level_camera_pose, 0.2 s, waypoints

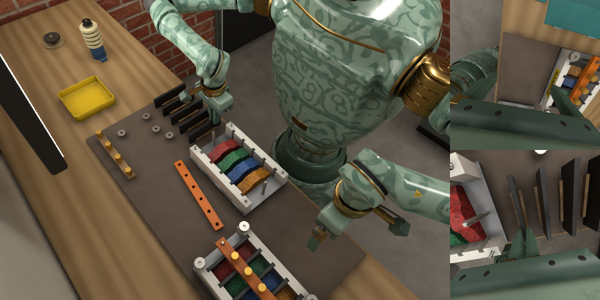R -26 743 633, 0 100 0, -65 0 76, 7. L 227 641 249, 0 100 0, -77 0 -64, 110. Base. Camera 1597, 1 82 57, 100 -1 0
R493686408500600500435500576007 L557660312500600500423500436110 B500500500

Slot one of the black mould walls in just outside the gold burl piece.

R493684408500600500434500576000
